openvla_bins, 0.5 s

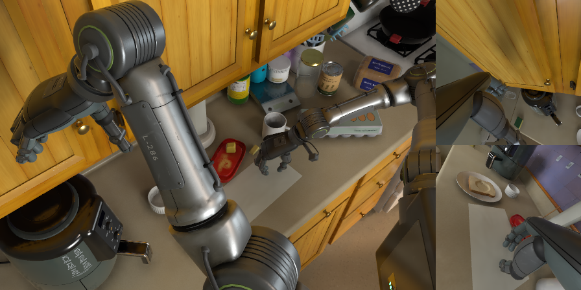R 188 82 1430, 4 59 81, -100 5 2, 28, tips 18 33 148, 28 79 149, 8 78 149, -12 48 78, -26 47 71. L -210 -5 647, 3 60 80, 99 7 -8, 114, tips 18 13 147, 25 -124 148, 5 -125 149, -15 -125 145, -33 -123 122. Camera 2151, 0 -61 -80

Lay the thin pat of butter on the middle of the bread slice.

124 116 119 132 133 143 63 128 128 128 128 128 128 128 128 128 128 128 128 128 128 128 128 128 128 128 128 128 255 128 128 128 128 128 128 128 128 128 128 128 128 128 128 128
